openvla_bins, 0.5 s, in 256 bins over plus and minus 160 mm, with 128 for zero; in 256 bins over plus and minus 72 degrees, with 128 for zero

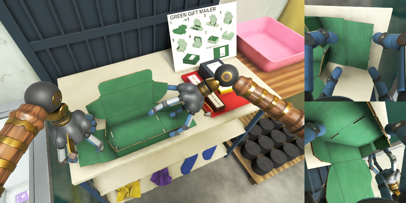R 48 50 758, -77 50 40, -52 -11 -85, 161, tips 0 -90 178, 91 0 179, 0 91 179, -90 0 179. L -258 159 682, 6 60 80, -34 76 -55, 104, tips 0 62 179, 62 0 179, 0 -62 179, -62 0 179. Base. Camera 1530, 0 -62 -78

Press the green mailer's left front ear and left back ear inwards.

128 128 128 128 128 128 248 128 129 129 128 128 127 128 128 128 128 128 128 145 130 143 126 124 131 136 128 128 128 128 128 128 128 128 128 128 128 128 128 128 128
